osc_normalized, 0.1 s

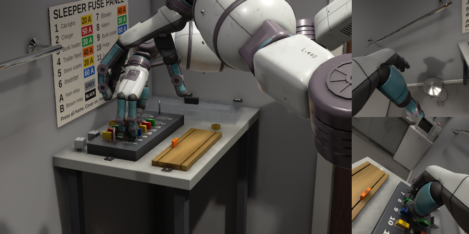R 736 -382 880, 5 8 -100, 39 92 9, 3, tips 21 48 152, 33 71 153, 8 70 153. L 680 5 1100, 0 0 -100, -100 0 0, 119, tips 21 13 152, 30 -130 154, 6 -130 154. Base. Camera 625 1117 1408, 0 -95 -31, -100 1 -1

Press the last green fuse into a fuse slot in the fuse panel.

[0.000, 0.000, 0.000, 0.000, 0.000, 0.000, 1.00, 0.000, 0.000, 0.000, 0.000, 0.000, 0.000, 0.000, 0.000, 0.000, 0.000, 0.000, 0.000, 0.000, 0.000, 0.000, -1.00, 0.000, 0.000, 0.000, 0.000, 0.000, 0.000, 0.000, 0.000, 0.000, 0.000, 0.000, 0.000]
